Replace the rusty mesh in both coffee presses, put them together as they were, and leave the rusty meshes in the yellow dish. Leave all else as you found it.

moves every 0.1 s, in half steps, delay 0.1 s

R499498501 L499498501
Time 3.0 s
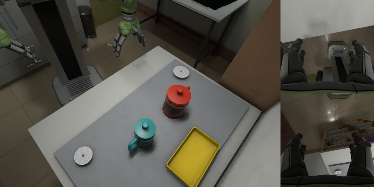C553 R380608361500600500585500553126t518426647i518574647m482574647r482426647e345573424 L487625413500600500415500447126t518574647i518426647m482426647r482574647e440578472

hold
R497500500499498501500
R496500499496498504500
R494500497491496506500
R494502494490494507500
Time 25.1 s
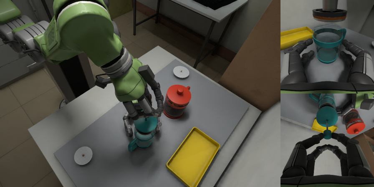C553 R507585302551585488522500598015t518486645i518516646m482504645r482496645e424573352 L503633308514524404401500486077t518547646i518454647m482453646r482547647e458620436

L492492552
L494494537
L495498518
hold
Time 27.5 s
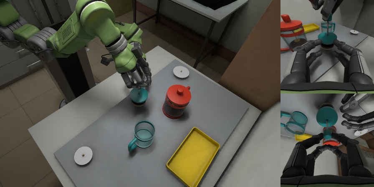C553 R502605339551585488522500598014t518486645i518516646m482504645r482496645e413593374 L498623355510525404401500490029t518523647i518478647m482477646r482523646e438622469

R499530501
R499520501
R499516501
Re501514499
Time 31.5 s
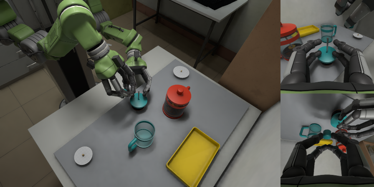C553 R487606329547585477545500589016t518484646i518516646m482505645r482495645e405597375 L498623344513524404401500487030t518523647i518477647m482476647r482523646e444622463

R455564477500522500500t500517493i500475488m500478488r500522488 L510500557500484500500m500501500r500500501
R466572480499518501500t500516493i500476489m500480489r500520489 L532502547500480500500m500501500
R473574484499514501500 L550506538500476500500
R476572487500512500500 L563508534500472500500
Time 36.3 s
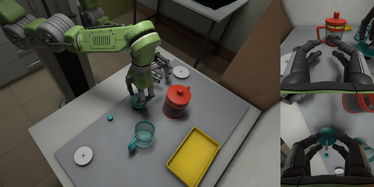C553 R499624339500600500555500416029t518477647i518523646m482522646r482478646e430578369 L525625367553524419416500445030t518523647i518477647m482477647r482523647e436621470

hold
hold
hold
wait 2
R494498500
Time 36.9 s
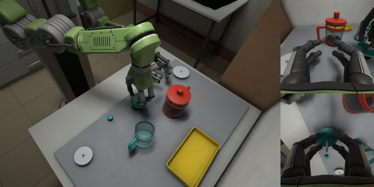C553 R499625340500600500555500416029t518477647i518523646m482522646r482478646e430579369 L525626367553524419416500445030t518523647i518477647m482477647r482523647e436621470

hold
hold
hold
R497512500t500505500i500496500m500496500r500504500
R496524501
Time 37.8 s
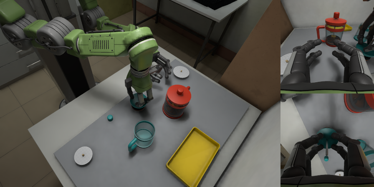C553 R499628339501600500555499416019t518483646i518518646m482518646r482482646e429581369 L525625367553524419416500445030t518523647i518477647m482477647r482523647e436620470

R494554497501466504500t500497501i500496501m500497501r500502501
R494554497501434504500m500498501r500502502
R494552497501420504500i500497501m500498502
R493552498501418507500i500498501m500498502r500496502
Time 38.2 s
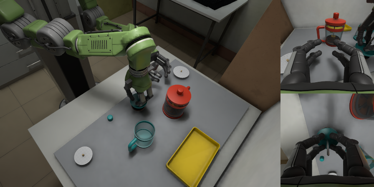C553 R499628339503600499574497433011t518486645i518513645m482513645r482487645e429583369 L524625367553524419416500445030t518523647i518477647m482477647r482523647e436621470

R494552500501416507500i500502501
R494552500501416507500m500498501
R493552498500416506500t500496502m500498502
R493550498500414506500i500503502
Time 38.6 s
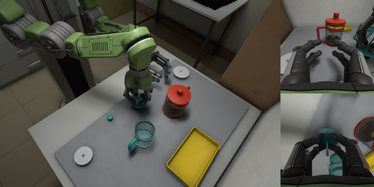C553 R499628339502600499599498489010t518486645i518512645m482510645r482487645e430586369 L524625367553524419416500445030t518523647i518477647m482477647r482523647e436621470

R494542500500408506500i500504502m500499502r500496502
R494532500501402507500m500499502
R494524500501398504500m500499502
R494518500501396504500m500501502e496510501
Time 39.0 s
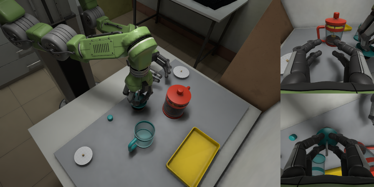C553 R499628339501600499578500562009t519486644i518511644m482504645r482486645e431588368 L525625367553524419416500445030t518523647i518477647m482477647r482523647e436621470

R494518500500396503500t500509497i500486495m500487493r500515494e496502501 Le500498500
R494518500500396503500t500522489i500469482m500471479r500532482e496504501
R494516500501396501500t500529483i500460472m500463469r500541472e497508500
R497514503501396501500m500464470r500539473e496508501
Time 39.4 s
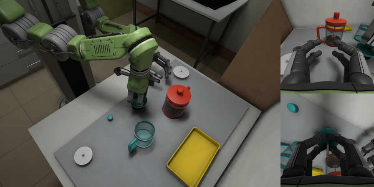C553 R498628339500600499522501598000t519492642i518503642m482500643r482490643e431588368 L525625367553524419416500445030t518523647i518477647m482477647r482523647e436620470

R496512504501398501500t500523486i500467475m500464470e497508503
R496512504501396501500t500495505i500504505m500504504r500498504e497508503
R496512504501396501500e497508503
R494514503500396503500t500496504i500503504e497508503
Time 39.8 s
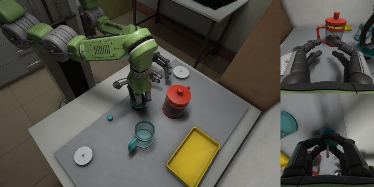C553 R499628339501600500447501585000t519493643i518504643m482500643r482491643e430588368 L525625367553524419416500445030t518523647i518477647m482477647r482523647e436620470

R496518501500396503500t500501502i500499502r500502502e499508501
R496518501501396501500e499510501
R496518501501398501500t500503501r500503501e499514501
R496518501500404503500t500504500r500504500
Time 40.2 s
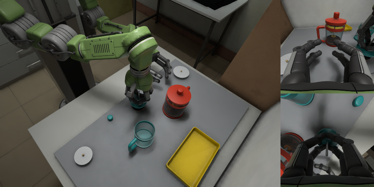C553 R499627339502600499401502514000t519492646i518505646m482504646r482490646e430588368 L525625367553524419416500445030t518523647i518477647m482477647r482523647e436621470

R494506503501438504500r500505500
R494494503
R497492503t500509496i500487494m500487494r500512494
Rt500513494i500482491m500482491r500516492
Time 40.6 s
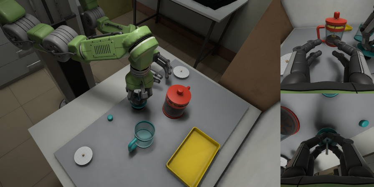C553 R499627339500600500403500478000t519493647i518506647m482506647r482492647e431588368 L525626367553524419416500445030t518523647i518477647m482477647r482523647e436621470

Ri500481490m500482490r500517491
Rt500513493i500481490m500482490r500517491
R497498500t500514493i500479489m500481489r500519490
Rt500515492i500478488m500480489r500520489
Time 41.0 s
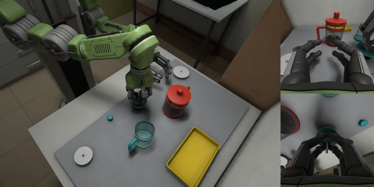C553 R498626340500600500402500478000t519494647i518505647m482504646r482493646e431587368 L525625367553524419416500445030t518523647i518477647m482477647r482523647e436621470

R497500500500502500500t500515492i500477487m500478488r500521489
R499498501500534500500m500479488
R500498503500580500500t500508496i500487494m500489494r500511495
R499500501500608500500t500502498i500496498m500497498r500503498
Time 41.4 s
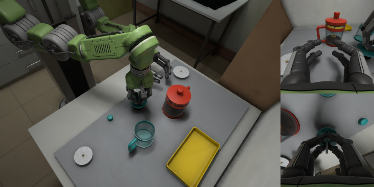C553 R499626339500600500400500497000t519495647i518505647m482504646r482493646e431585368 L525625367553524419416500445030t518523647i518477647m482477647r482523647e436621470

R497500500499614499500r500502498
R497500500500616500500t500502498m500497498
R497500500500616500500i500496498
R497498500500614500500
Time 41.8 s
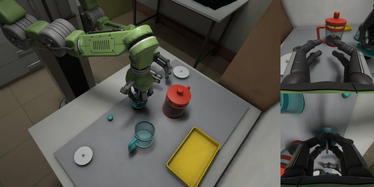C553 R499627340500600500425500567000t519493646i518505647m482504646r482492646e430582369 L525625367553524419416500445030t518523647i518477647m482477647r482523647e436621470

R499500501500614500500e499486501
R497498500500614500500e501496499
R497500500500614500500e501502499
R497500500500614500500e501500499
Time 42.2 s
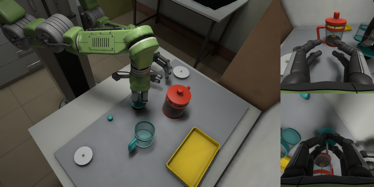C553 R499626339500600500503500600000t519493646i518505646m482505646r482492646e429578369 L525625367553524419416500445030t518523647i518477647m482477647r482523647e436621470

R499500501500616500500e501500499
R499498501500616500500e501500499
R497500503500614500500e501500499
R496500501500614500500e503500497
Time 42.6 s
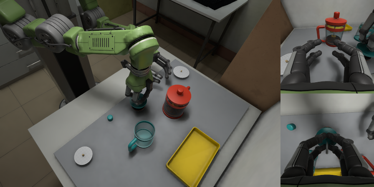C553 R499627339500600500585500553000t519493646i518505646m482505646r482492646e429578369 L525625367553524419416500445030t518523647i518477647m482477647r482523647e436621470

R497500500500616500500e501500499
R497498500500616500500e501500499
R497498500500616500500t500502499i500497499e501500499
R497500500500614500500i500497499e500500500
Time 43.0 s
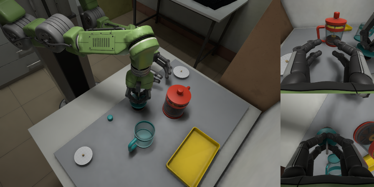C553 R499627339500600500598500479000t519493646i518505646m482505646r482492646e429578369 L525625367553524419416500445030t518523647i518477647m482477647r482523647e436621470

R499500501499614499500i500497499e500500500
R499498501499616499500i500497498e500502500
R497498500500616500500r500503499e500500500
R497498500500614500500e500500497
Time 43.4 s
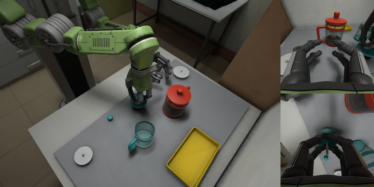C553 R499627339500600500547500412000t519492646i518505646m482505646r482492646e429578369 L525626367553524419416500445030t518523647i518477647m482477647r482523647e436621470

R497500500500614500500e500502500
R497500503500614500500
R499498501499614499500
R497504500499582499500
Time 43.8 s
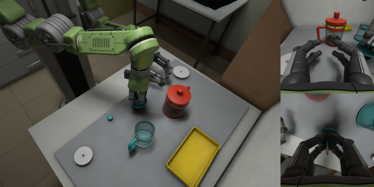C553 R499627339500600500453500412000t519492646i518505646m482505646r482492646e429576369 L525626367553524419416500445030t518523647i518477647m482477647r482523647e436621470

R494514500500534500500
R494522500
R494532500t500511495i500485492m500485492r500515493
R494542500t500523486i500468479m500469479r500531480
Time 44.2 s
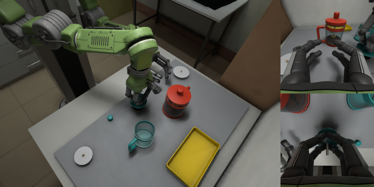C553 R499628339501600500431500427000t519493646i518505646m482504645r482492645e428576369 L525625367553524419416500445030t518523647i518477647m482477647r482523647e436621470

R493550498t500532477i500457464m500458464r500542466
R492552497501474504500t500531479i500458465m500459466
R492550497501440504500i500458466m500459467r500541469e499542501 Le500500500
R492550497501420507500t499496503i500502503m500503504r500497504e500544500 Le500498500
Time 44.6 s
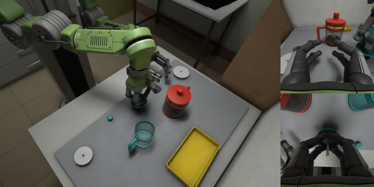C553 R499628340503600499437501422000t519495644i518504644m482502643r482494643e428577369 L525625367553524419416500445030t518523647i518477647m482477647r482523647e436621470

R493550498501414507500t499498503i500501503m500502504r500499504
R493550498500414506500m500502503r500499503
R493552498500416506500t500501501i500499501m500501502r500501502
R493554498501416507500t500502501r500502502
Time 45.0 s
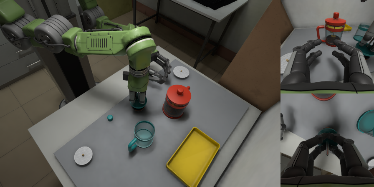C553 R499628340503600499492499400000t518494645i518505646m482504645r482493645e428581369 L524625367553524419416500445030t518523647i518477647m482477647r482523647e436621470

R494554497501414507500
R494548497501408507500
R496538499501398504500i500498501r500503501
R497530497501392504500t500509496i500485493m500486493r500513494
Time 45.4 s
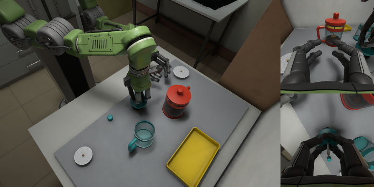C553 R499628340502600499562498421000t519495646i518506646m482505646r482494646e429583369 L524625368553524419416500445030t518523647i518477647m482477647r482523647e436621470

R497524497501392504500t500521487i500468480m500469480r500530481
R499522499501392504500t500532477i500456463m500457463r500543464
R497520500500390503500i500457464m500458464r500542465
R496518501499390501500t500530478i500457465m500459465r500542466
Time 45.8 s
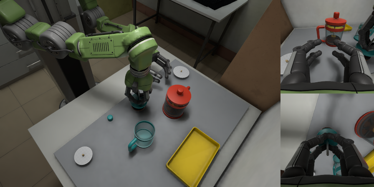C553 R499628339501600500599499490000t519496645i518505645m482503645r482494645e430586368 L525625367553524419416500445030t518523647i518477647m482477647r482523647e436621470

R494518500499390501500
R494518500500392503500e499514501
R494518500500392503500e497508503
R496518501499392501500e499510501
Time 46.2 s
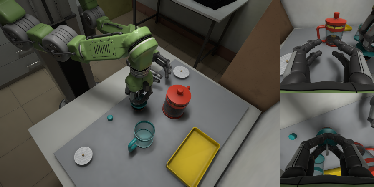C553 R499628339501600500582499557000t519497645i518505645m482503645r482495645e431588368 L525625367553524419416500445030t518523647i518477647m482477647r482523647e436620470

R496518501499390501500e499512501
R496518501499390501500e499512501
R497518500500392500500e497510500
R497518500501392501500e497508500 Le500504500
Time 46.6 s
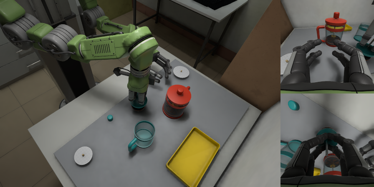C553 R499628339500600500516500599000t519497645i518505645m482503645r482495645e431587368 L525625367553524419416500445030t518523647i518477647m482477647r482523647e436620470

R497518500501392501500e497510503
R497518500500390500500e494512503
R496518501500390500500e494512503
R496518501500392500500e497512503
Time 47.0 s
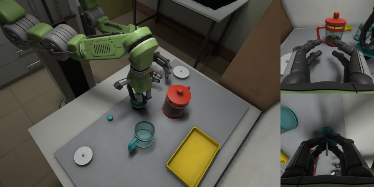C553 R499628339500600500432500573000t519497645i518505645m482503645r482495645e431587368 L525625367553524419416500445030t518523647i518477647m482477647r482523647e436620470

R496518501501392501500e497512503
R496518501501422501500
R496518501501466501500
hold
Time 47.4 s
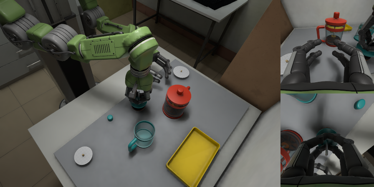C553 R499628339500600500402500521000t519497645i518505645m482503645r482495645e431587368 L525625367553524419416500445030t518523647i518477647m482477647r482523647e436620470

hold
R497518503501454501500
R497516503501416501500
R497504503501436501500
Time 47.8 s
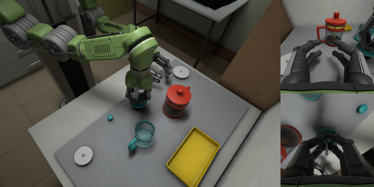C553 R499628339500600500400500496000t519497645i518505645m482503645r482495645e431589368 L525625367553524419416500445030t518523647i518477647m482477647r482523647e436620470

R497490503
R499488501 L499498501
hold
R497496503
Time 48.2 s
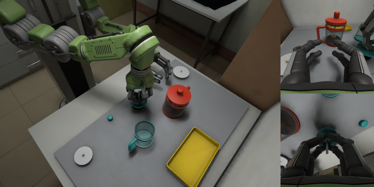C553 R499627339500600500402500478000t519497645i518505645m482503645r482495645e431588368 L525626367553524419416500445030t518523647i518477647m482477647r482523647e436620470

hold
hold
hold
R499500501500548500500t500527481i500460469m500462469r500539470
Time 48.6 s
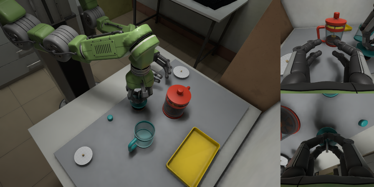C553 R499626340500600500403500478000t519497645i518505645m482503645r482495645e431588368 L525625367553524419416500445030t518523647i518477647m482477647r482523647e436620470

R497500503500596500500t500521486i500467477m500469477r500531478
R497500503500612500500t500515491i500475485m500477485r500523486
R499498501499614499500t500508495i500485492m500486492r500514492
R497498500500616500500t500501498i500495497m500496497r500504497
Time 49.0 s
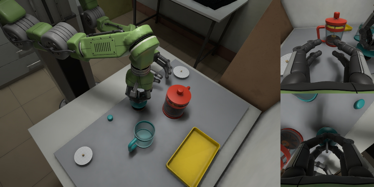C553 R499626340500600500406500534000t519496645i518505645m482504645r482494645e430584369 L525625367553524419416500445030t518523647i518477647m482477647r482523647e436620470

R497500500500616500500t500498499i500500499m500501499r500499499
R497500500500614500500
R499500501500614500500
R497498500500614500500i500499500m500499500r500501500e499490501
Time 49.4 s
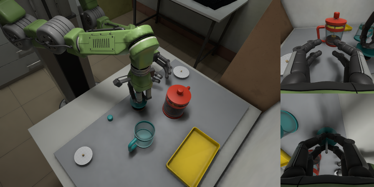C553 R499626340500600500466500594000t519492645i518506645m482506645r482492645e429579369 L525625367553524419416500445030t518523647i518477647m482477647r482523647e436620470

R497498500500614500500t500513493i500483490m500482490r500518490e500500500
R497498500500616500500t500524485i500467476m500467476r500533477e500502500
R499498501500616500500t500526482i500464471m500464471r500536472e500502500
R497500503500614500500t500519488i500472481m500472480r500528481e500500500
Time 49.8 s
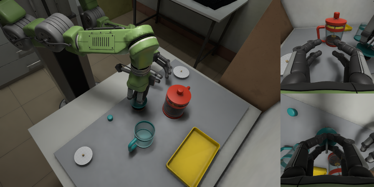C553 R499626340500600500560500580000t519495643i518504644m482504643r482494643e429578369 L525625367553524419416500445030t518523647i518477647m482477647r482523647e436621470

R499500501500614500500t500512492i500481488m500481488r500519488e500498500
R497500500500616500500t500505497i500490495m500490495r500510495e500502500
R497498500501616499500t500498500i500499500m500500499r500499500e500502500
R497498500501614499500t500496501i500504502m500504501r500496501e500498500
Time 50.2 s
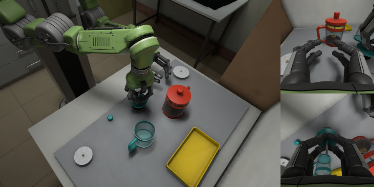C553 R499627340500600500599500517000t519494643i518505644m482504643r482494643e429578369 L525625367553524419416500445030t518523647i518477647m482477647r482523647e436621470

R497500500500614500500e500500500
R497500500500616500500r500498501e501502501
R499498501500616500500t500512494i500483490m500483491r500517491e500500500
R499498501500614500500t499525486i500466476m500467477r500534478e500500500
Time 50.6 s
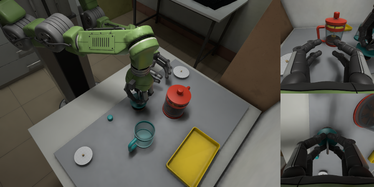C553 R499627340500600500576500435002t519490644i518508645m482507644r482490644e429578369 L525625367553524419416500445030t518523647i518477647m482477647r482523647e436621470

R499500501500614500500t499529481i500462468m500462469r500538469e500502500
R497498500500616500500t500522486i500469477m500470478r500531478e499500501
R497498500500616500500t500515491i500477485m500478486r500523486e499500501
R496500501500616500500t500508495i500485492m500487492r500514492e500500500
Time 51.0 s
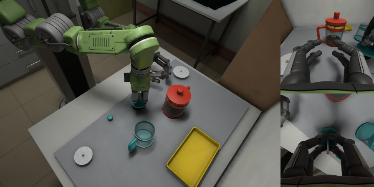C553 R499626340500600500488500401000t519495642i518505643m482503642r482494642e429578369 L525625367553524419416500445030t518523647i518477647m482477647r482523647e436621470

R497502503500608500500t500501499i500495498m500496498r500505498e499500501
R497510500500566500500t500495501i500504502m500505502r500495502
R496520499500514500500t500495501
R497516500499454499500t500497501
